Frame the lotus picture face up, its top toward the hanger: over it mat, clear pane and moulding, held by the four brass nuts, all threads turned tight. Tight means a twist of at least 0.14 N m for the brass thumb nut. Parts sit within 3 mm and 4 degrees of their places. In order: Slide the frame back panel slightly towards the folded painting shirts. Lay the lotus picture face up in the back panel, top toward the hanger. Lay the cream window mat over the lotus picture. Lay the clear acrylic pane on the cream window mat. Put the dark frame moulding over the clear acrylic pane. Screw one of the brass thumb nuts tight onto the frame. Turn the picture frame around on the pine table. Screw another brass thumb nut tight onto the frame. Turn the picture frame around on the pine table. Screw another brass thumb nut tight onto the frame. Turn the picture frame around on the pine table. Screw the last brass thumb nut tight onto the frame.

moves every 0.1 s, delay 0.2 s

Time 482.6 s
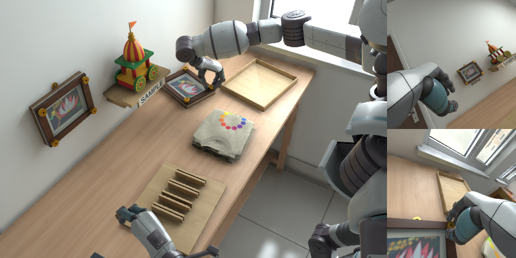C545 R517766590500600500597500522018t522538653i535577654m509576655e596682567 L459718381445564553547577456024t521465653i530420655m506420655e568664258

R500500500500488500500t500491500i499509500m500511500
R500500500500477500500t499492500i499508500m500511500
R501501499500462500500m500506500
R502500500500451500500i500501501e531482518
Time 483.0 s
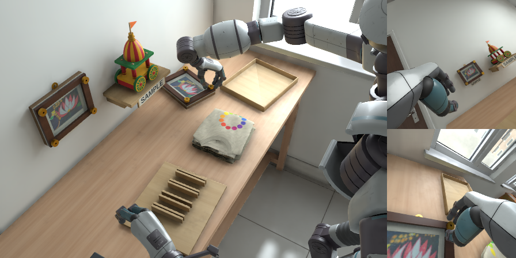C545 R517766590500600500593500536030t522533653i534583654m509583654e597680568 L459718381445564553547577456024t521465653i530420655m506420655e567664258

R502500499500446500500t500500501
R502499499500445501500m500499500e542479519
R501500499500445501500
R501500500499446501500e549482516
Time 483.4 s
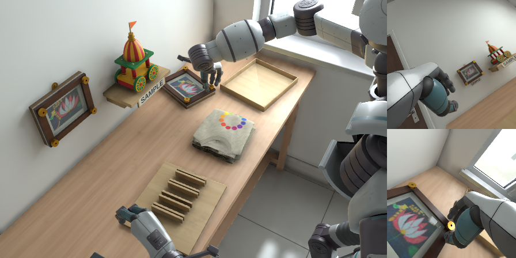C545 R517766589501600500547499588036t521530653i534586655m509587654e608674574 L459718381445564553547577456024t521465653i530420655m506420655e567664258

R501501500499446501500
R501499500499445501500e552485511
R501499500499445501500
R501499501499448502500e539486505
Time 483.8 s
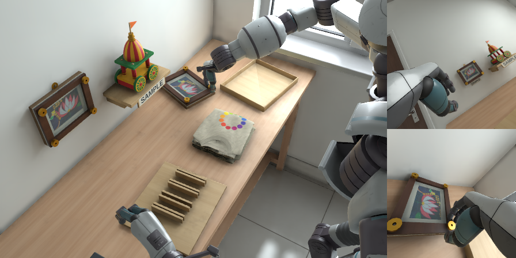C545 R517766589502600500470500595036t521530653i534586655m509586654e627667581 L459718381445564553547577456024t521465653i530420655m506420655e568664258

R501500501498456502500
R500499502498464502500
R500500501498468501500e506486501
R500500502499473501500e497480501
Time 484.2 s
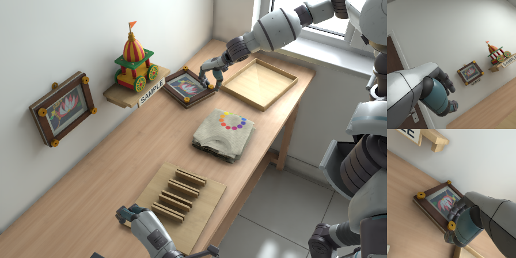C545 R518766589501600501415501553036t521530653i534586655m509586654e642661583 L459718381445564553547577456024t521465653i530420655m506420655e568664258

R499498502499478501500
R500500501499482500500
R500499502499483500500
R500500501499482500500
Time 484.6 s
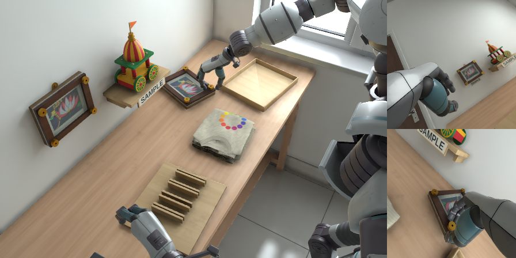C545 R518766589501600501402500518036t521530653i534586655m509586654e642655584 L459718381445564553547576456024t521465653i530420655m506420655e567664258

R500500501499481500500e503518500
R499500500500479500500e508531499
R500500500500477500500e508536497
R500499501500476501500e502533496
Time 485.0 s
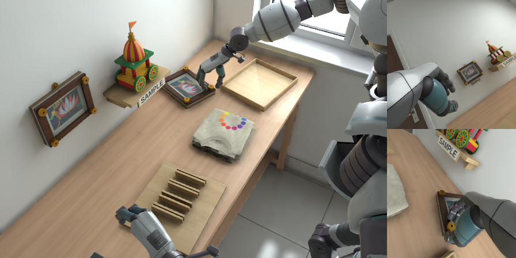C545 R518766590501600500400501492036t521530653i534586655m509586654e641656584 L459718381445564553547576456024t521465653i530420655m506420655e568664258

R499500501499476501500e496531495
R499501500499470500500e487535494
R499500500500461500500e474535491
R499501501500454500500
